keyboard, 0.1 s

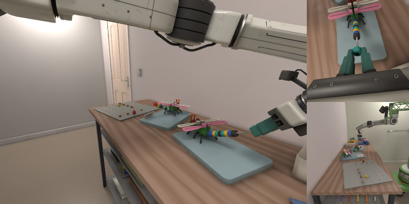R 300 173 367, -26 71 65, 93 0 37, 20. Base. Camera 325, 0 23 97, 100 1 0

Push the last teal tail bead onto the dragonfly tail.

> a1 f3 w1 x8
